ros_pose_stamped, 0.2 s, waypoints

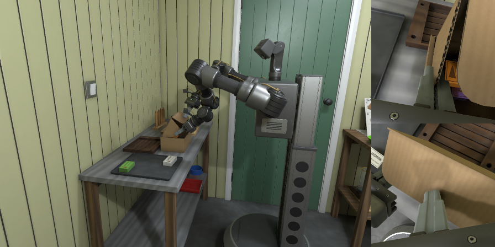R 555 -13 201, 40 41 -82, 72 -70 0, 0. L 572 101 118, 80 3 -60, 3 -100 -2, 2. Base. Camera 148 1344 522, 28 -93 -25, -96 -29 0
right_pose: {position: {x: 0.5548, y: -0.0127, z: 0.2014}, orientation: {x: -0.878, y: -0.372, z: -0.278, w: 0.115}}
right_gripper: {position: 0.0000}
left_pose: {position: {x: 0.5717, y: 0.1006, z: 0.1183}, orientation: {x: -0.893, y: -0.009, z: -0.449, w: 0.015}}
left_gripper: {position: 0.0021}
base: {forward: 0.0000, left: 0.0000, turn_left: 0.000}

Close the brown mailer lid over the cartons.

right_pose: {position: {x: 0.5770, y: -0.0168, z: 0.2367}, orientation: {x: -0.865, y: -0.427, z: -0.239, w: 0.113}}
left_pose: {position: {x: 0.5717, y: 0.1007, z: 0.1182}, orientation: {x: -0.893, y: -0.010, z: -0.451, w: 0.012}}
left_gripper: {position: 0.0000}
